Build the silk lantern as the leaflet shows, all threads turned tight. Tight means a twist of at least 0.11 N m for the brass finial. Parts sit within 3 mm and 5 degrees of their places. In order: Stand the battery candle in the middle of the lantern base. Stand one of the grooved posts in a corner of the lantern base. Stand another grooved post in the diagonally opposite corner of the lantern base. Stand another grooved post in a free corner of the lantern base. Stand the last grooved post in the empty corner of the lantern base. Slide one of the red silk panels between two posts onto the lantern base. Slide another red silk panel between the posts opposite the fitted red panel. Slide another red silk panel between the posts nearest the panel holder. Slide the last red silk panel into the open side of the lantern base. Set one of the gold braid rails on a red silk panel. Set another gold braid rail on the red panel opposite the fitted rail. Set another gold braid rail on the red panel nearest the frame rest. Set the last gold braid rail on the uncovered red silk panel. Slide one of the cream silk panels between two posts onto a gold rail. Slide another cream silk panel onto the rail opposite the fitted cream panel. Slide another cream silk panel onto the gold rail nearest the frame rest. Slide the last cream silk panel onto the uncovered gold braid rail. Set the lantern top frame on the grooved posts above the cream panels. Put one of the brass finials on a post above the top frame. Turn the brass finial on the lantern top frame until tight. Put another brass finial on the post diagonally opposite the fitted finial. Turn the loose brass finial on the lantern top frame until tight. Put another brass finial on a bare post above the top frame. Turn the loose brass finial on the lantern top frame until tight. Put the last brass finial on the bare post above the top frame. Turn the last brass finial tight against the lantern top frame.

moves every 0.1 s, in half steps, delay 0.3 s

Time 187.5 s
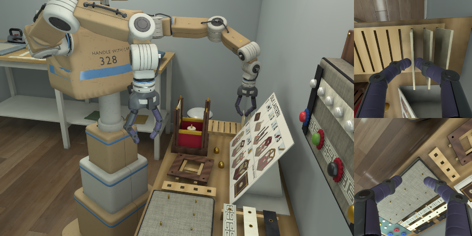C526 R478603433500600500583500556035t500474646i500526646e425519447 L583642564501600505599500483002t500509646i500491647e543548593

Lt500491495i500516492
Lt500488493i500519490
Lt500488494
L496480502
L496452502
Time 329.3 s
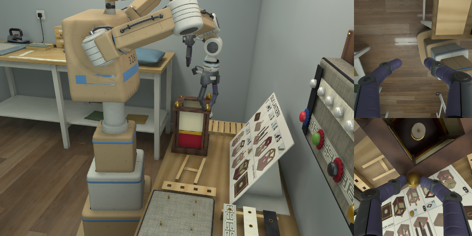C526 R531610510499600500584500555018t500482646i500517646e503522467 L515595616500600501486501401037t500527646i500474646e478508654

R497496500500490500500e498492506
R496496499500434500500e495484509
R496496499501398498500t500499500
R497498500501386498500t500499500i500501500
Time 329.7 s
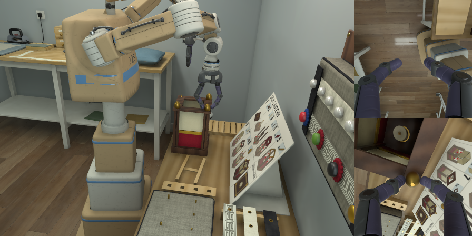C526 R531609510499600501598501521025t500478646i500521647e503524466 L515595616500600501486501401037t500527646i500474646e478508654

R498498499500386500500i500501500e495482515
R498498499500384500500t500499500
R497496500500386500500
R496498499500386500500
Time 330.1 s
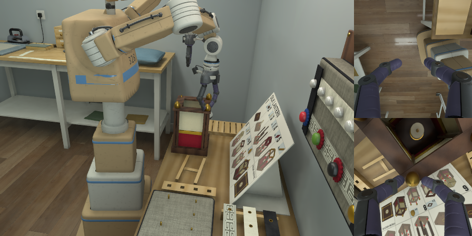C526 R531609510499600501556500583028t500477646i500522647e502520468 L515595616500600501486501401037t500527646i500474646e478508654

R496498499501386498500e493482515
R496498499501384498500
R497496497500386500500
R498496499500386500500e499498510
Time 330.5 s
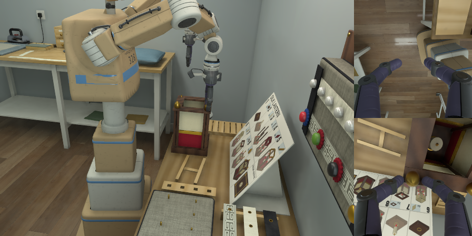C526 R531609510499600500479500598029t500477646i500523647e500516470 L515595616500600501486501401037t500527646i500474646e479508654

R498496499500388500500e503506503
R497498500500388500500
R497498500500386500500e503504503
R496498499500386500500
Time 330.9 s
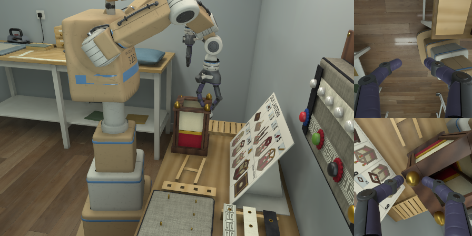C526 R531609510499600500415500552029t500477646i500523647e499515471 L515595616500600501486500401037t500527646i500474646e478508654

R497498497502384501500e503504500
R498496499500386500500
R497498500500386500500e500500503
R497498500500386500500e502502501
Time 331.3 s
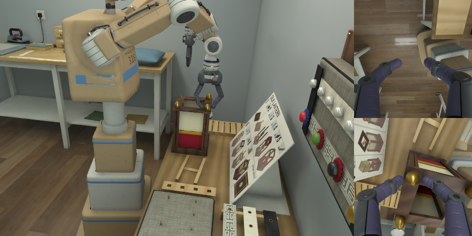C526 R531609510499600499404499474029t500477646i500523647e499514471 L515595616500600501486501401037t500527646i500474646e478508654

R497498497500386500500t500505500i500495500
R498496499500386500500e500502500
R496496499500412500500t500505500i500495500
R496498499502456501500t500505500i500499500
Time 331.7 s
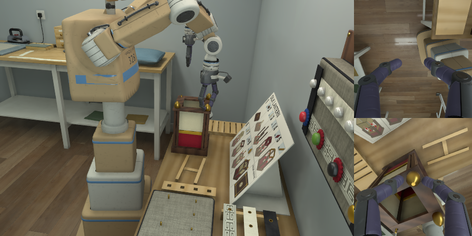C526 R531609510500600499453499412028t500477646i500522647e499514472 L515595616500600501486501401037t500527646i500474646e478508654

R498498499500486500500t500503499i500496499
Rt500508497i500486495
Rt500513494i500477490
R497498497501524498500t500520490i500468484
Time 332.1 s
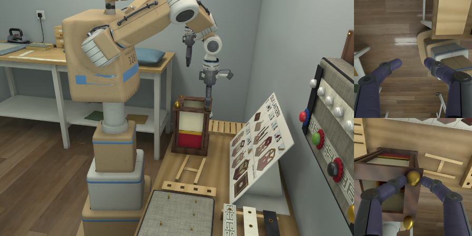C526 R531609510500600499492499400020t500482646i500520647e499514472 L515595616500600501486501401037t500527646i500474646e478508654

R498498499501564498500t500523489i500466482
R498498499500596500500t500523489i500466482
R498498499500608500500
R498498499500610500500
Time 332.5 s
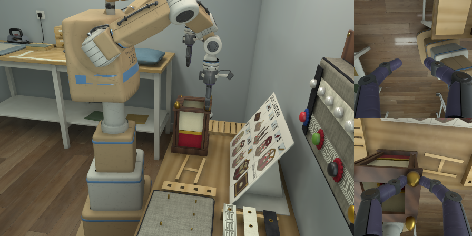C526 R531609510500600499473500404016t500484645i500517646e499515471 L515595616500600501486501401037t500527646i500474646e478508654

R498498499500610500500
R498498499500608500500e508516497
R498498499500610500500
R496498499500612500500
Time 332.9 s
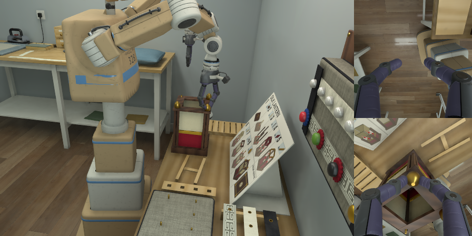C526 R531609510499600499414499449016t500484645i500516646e501519469 L515595616500600501486501401037t500527646i500474646e478508654

R497498497500608500500e503506500
R497498497500600500500
R496498499498588499500
R496498499500574500500e502502504
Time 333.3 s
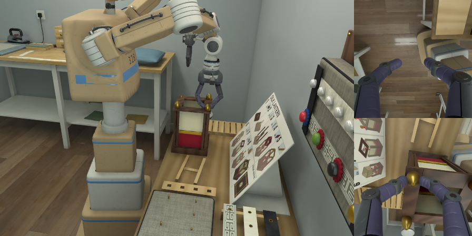C526 R531609510499600500403499525016t500484645i500517646e502521467 L515595616500600501486501401037t500527646i500474646e479508654

R497498500500560500500e496490507
R497498500500548500500
R496498499500542500500
R497498497500540500500
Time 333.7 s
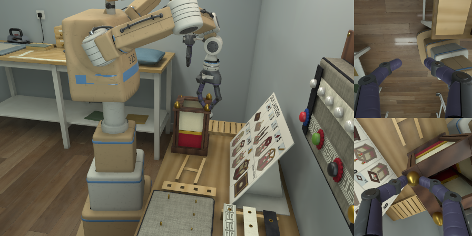C526 R531609510499600500430499572016t500484645i500516646e502521467 L515595616500600501486501401037t500527646i500474646e478508654

R497498497500536500500
R497498500500532500500
R497498500500532500500e502502504
R496498499500528500500e498492506
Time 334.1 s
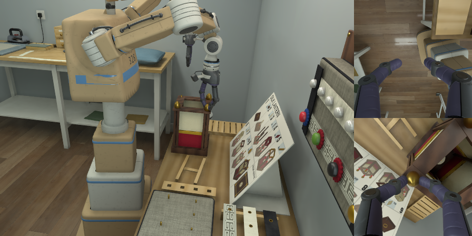C526 R531609510499600500453500588016t500484645i500516646e502522467 L515595616500600501486501401037t500527646i500474646e478508654

R496498499500526500500
R497498500500524500500
R498498499500524500500
R497498497500526500500e500500503
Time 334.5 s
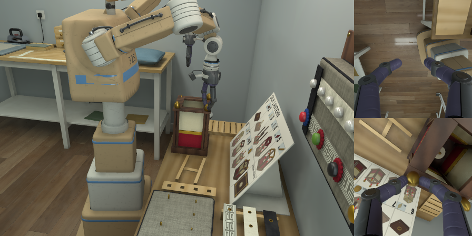C526 R531609510499600500473500596016t500484645i500516646e502521467 L515595616500600501486501401037t500527646i500474646e478508654

R496498499500526500500
R496498499500524500500
R497498500500524500500
R497498500500522500500
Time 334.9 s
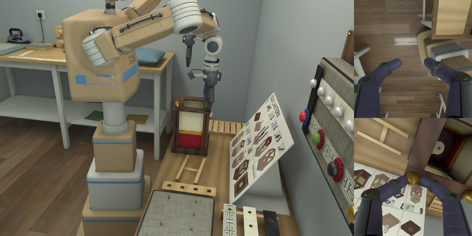C526 R531609510499600500490500600016t500484645i500516646e502521467 L515595616500600501486501401037t500527646i500474646e478508654

R496498499500514500500
R496498499501510498500
R497498500500508500500
R498498499500508500500
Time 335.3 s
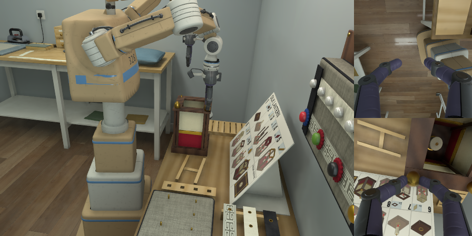C526 R531609510499600500504500600016t500484645i500516646e502522467 L515595616500600501486501401037t500527646i500474646e478508654

R498498499500510500500
R496498499500510500500
R496498499500510500500
R497498500500508500500e499494504
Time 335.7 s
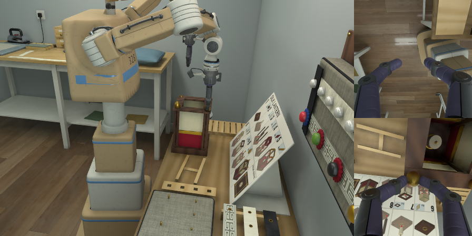C526 R531609510499600501510499600016t500484645i500516646e502522467 L515595616500600501486501401037t500527646i500474646e478508654

R498498499500508500500e498492506
R496498499500510500500e498492506
R496500499500510500500
R498500499500508500500
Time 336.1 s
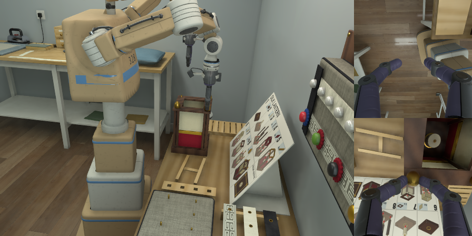C526 R531609510499600501515499599015t500484645i500516646e502521467 L515595616500600501486501401037t500527646i500474646e478508654

R498500499500508500500
R496500499500510500500
R496500499500510500500
R498500499500510500500
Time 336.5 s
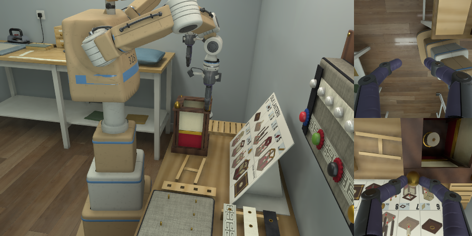C526 R531609510499600501521500598015t500484645i500516646e502521467 L515595616500600501486501401037t500527646i500474646e478508654

R498500499500508500500
R496500499498512499500
R496500499500520497500
R498500499500522500500
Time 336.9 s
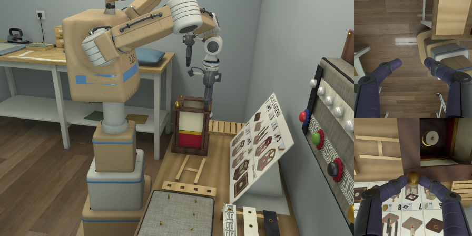C526 R531609510499600501527500596015t500484645i500516646e502521467 L515595616500600501486501401037t500527646i500474646e478508654

R498500499502516501500
R497500500500512500500
R498498499500498500500
hold
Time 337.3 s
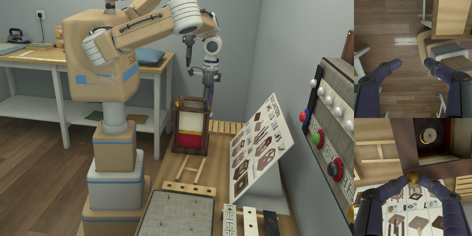C526 R531609510499600501538500593015t500484645i500516646e502522467 L515595616500600501486501401037t500527646i500474646e478508654

hold
hold
hold
Rt500516493i500477490
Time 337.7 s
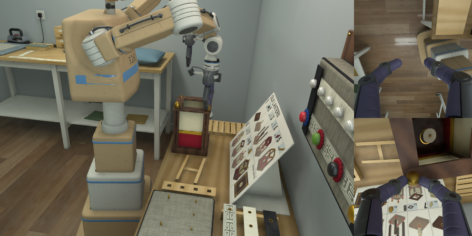C526 R531609510499600501536500593016t500483646i500516646e502522467 L515595616500600501486501401037t500527646i500474646e478508654

Rt500504499i500494499
Rt500498500i500501500
Rt500496500i500503500
Rt500494500i500507500
Rt500491500i500509500
R496498499t500494500
Ri500504500
R496486499i500501500
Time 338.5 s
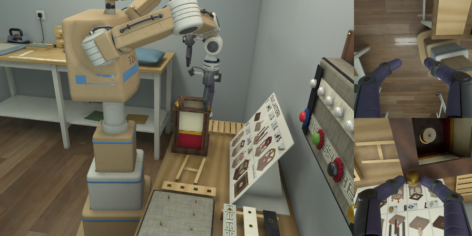C526 R531609510499600501537500593029t500477646i500522647e502522467 L515595616500600501486501401037t500527646i500474646e478508654

R497456500e484464510
R497432500e476448513
R496428499e477452512
R497438500e480462512
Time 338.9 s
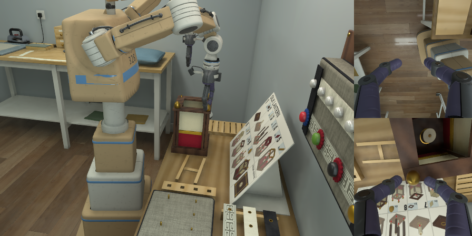C526 R531606510499600501537499593036t500474646i500526647e501519467 L515595616500600501486501401037t500527646i500474646e478508654

R498466499
hold
hold
hold
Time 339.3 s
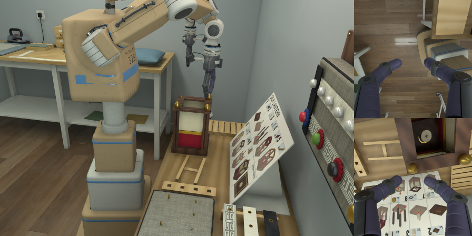C526 R531594510500600501537499593036t500474646i500526647e496511468 L515595616500600501486500401037t500527646i500474646e478508654

hold
hold
R496498499
hold
R496500499
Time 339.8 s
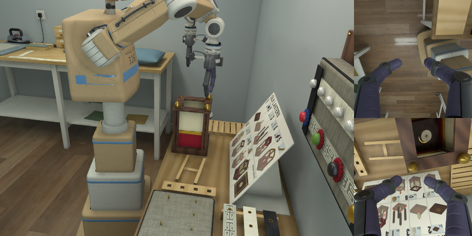C526 R531594510499600501537500593036t500474646i500526647e496511469 L515595616500600501486501401037t500527646i500474646e478508654

hold
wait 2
B500497500
B500489500
B500479500
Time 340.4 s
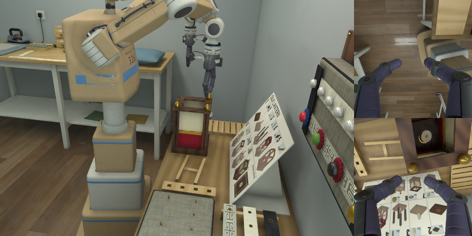C526 R531594510499600501537500593036t500474646i500526647e497511468 L515595616500600501486501401037t500527646i500474646e478508654

R498498490 B499469500
B499460500
B499452500
B499443500
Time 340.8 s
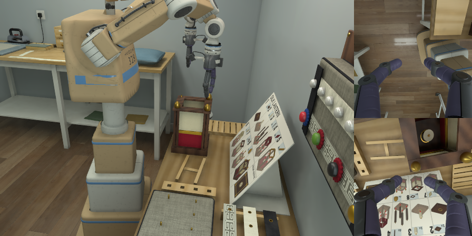C526 R531594505499600500537500593036t500474646i500526647e497511460 L515595611500600500486500401037t500527646i500474646e479508645

B498438499
B498432499
B499430499
B499428500
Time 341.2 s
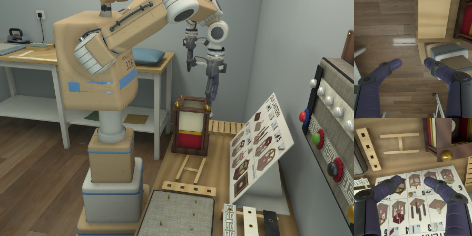C526 R532594483499600501537500593036t500474646i500526647e497511438 L516595590500600500486500401037t500527646i500474646e479508624

B498427500
B498429500
B498431499
B499436499
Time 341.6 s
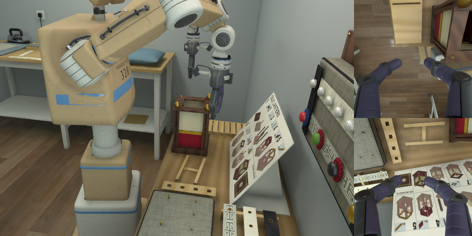C526 R533594454499600501537500593036t500474646i500526647e498511409 L516595560500600501486501401037t500527646i500474646e480508594

B499441500
B499449500
B499457500
B499465500
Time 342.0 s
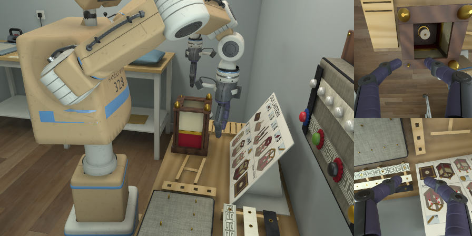C526 R533594426499600501537499593036t500474646i500526647e498511382 L517595532500600501485501401037t500527646i500474646e481508567

B499475500
B500486499
hold
hold
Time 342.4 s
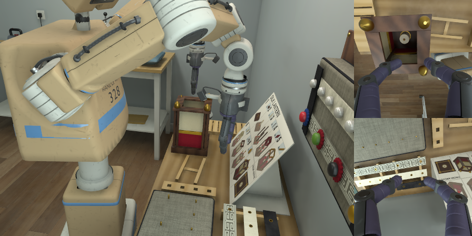C526 R533594409499600501537499593036t500474646i500526647e499511367 L517595515500600501485501401037t500527646i500474646e481508552

hold
hold
hold
hold
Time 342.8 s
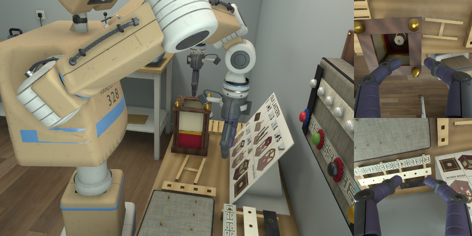C526 R534594407499600501537500593036t500474646i500526647e499511365 L518595513500600501485500401037t500527646i500474646e482508551

hold
hold
R488508471
R478520436
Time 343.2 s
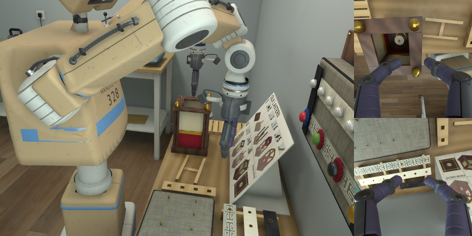C526 R533594406499600501537500593036t500474646i500526647e499511365 L518595513500600501485501401037t500527646i500474646e482508551

R468532405
R463538387
R459542378e462526399
R458544374e454530403
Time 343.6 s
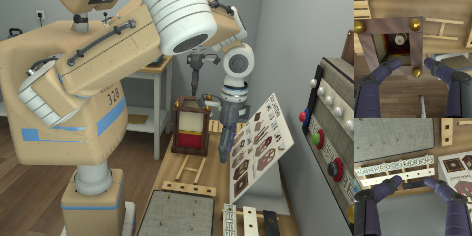C526 R531597399500600501537500593036t500474646i500526647e497513354 L518595514500600500485500401037t500527646i500474646e481508551

R459542378e449532409
R460542381
R460542381497502500500
R458542380
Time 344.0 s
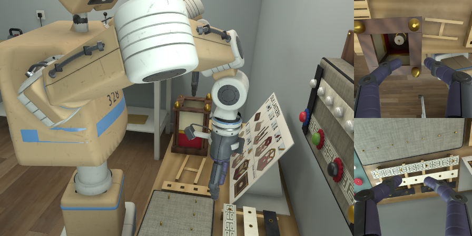C526 R523607373500600501537499593036t500474646i500526647e487519333 L518595513500600501485500401037t500527646i500474646e481508551

R460540381
R461540380
R461542380
R462542381
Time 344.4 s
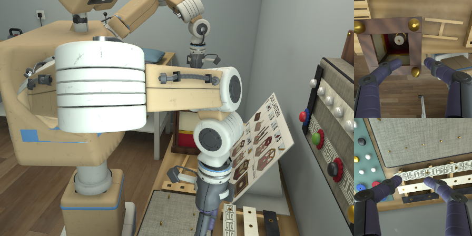C526 R515616348500600501538499593036t500474646i500526647e473530316 L518595513500600501485501401037t500527646i500474646e482508551

R461542380
R461538380
R461540377
R461540380
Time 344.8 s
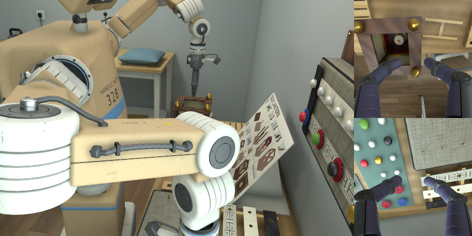C526 R508625324499600502538499593036t500474646i500526647e458543307 L518595513500600501485501401037t500527646i500474646e482508551

R461540380496502499500
R462538378
R462538378e521500503
R465538381e546498508
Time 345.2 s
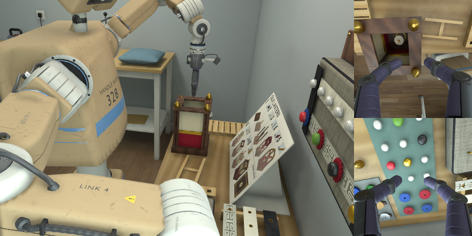C526 R499635299499600502538499593036t500473646i500526647e450551305 L518595513500600501485501401037t500527646i500474646e482508551

R471538396e561510512
R480538419e564532518
R488544453e551544517
R497542482
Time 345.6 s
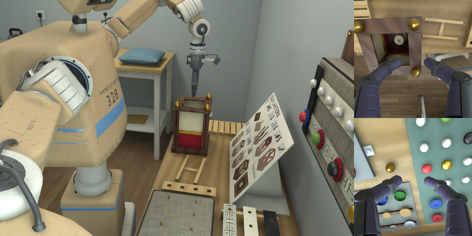C526 R491644274499600501539499592036t500474646i500526647e456552307 L518595513500600501485501401037t500527646i500474646e481508551

R501526498
hold
hold
hold
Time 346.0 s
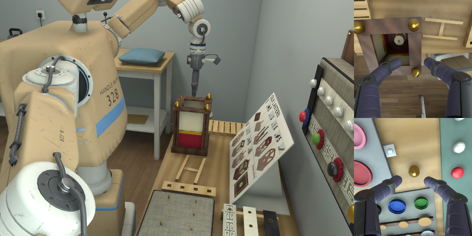C526 R489653265499600500539500592036t500473646i500526647e463559309 L518595513500600501485501401037t500527646i500474646e481508551

R500496503
hold
R498506506t500501500i500497499
R495522509t500507498i500489497
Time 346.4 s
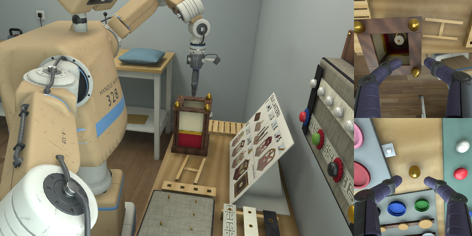C526 R489654265500600500539500592036t500473646i500526647e463559309 L518595513500600501485501401037t500527646i500474646e481508551

R495532509t500504500i500495500
R495532506498502499500t500503501i500497501
R497520503t500502502i500499502
Rt500504501i500497501
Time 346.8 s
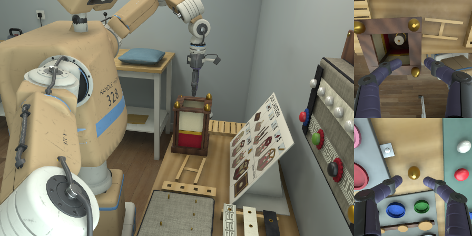C526 R489657266500600500539500592027t500477645i500521645e463561309 L518595513500600501485501401037t500527646i500474646e481508551

Rt500505500i500495500
Rt500506500i500494500
Rt500505498i500494498
Rt500510496i500485494
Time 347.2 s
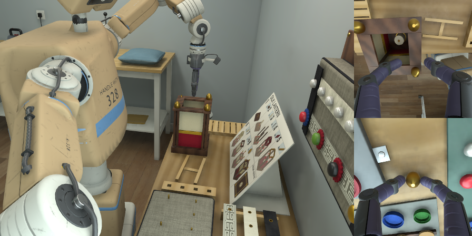C526 R489661266500600499539500592022t500480647i500519647e463563310 L518595513500600501485501401037t500527646i500474646e481508551

Rt500516493i500476489
R498494506t500516493i500475489
R499494507t500517493i500475489
hold
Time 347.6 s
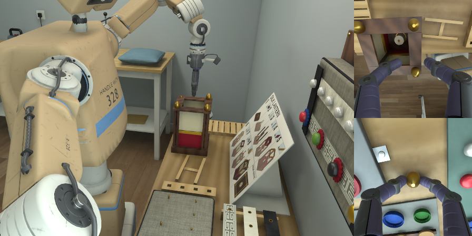C526 R489661266500600499539500592018t500482646i500517647e463563310 L518595513500600501485501401037t500527646i500474646e482508551

hold
hold
R498472509
R502450520
R507440553503500500500
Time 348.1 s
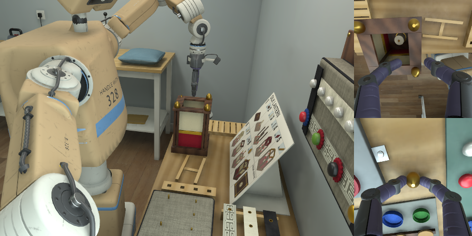C526 R489661267500600499539501592018t500483646i500517647e463562309 L518595513500600501485501401037t500527646i500474646e481508551

R516442590
R520442612
R524442620500500500500
R525442621
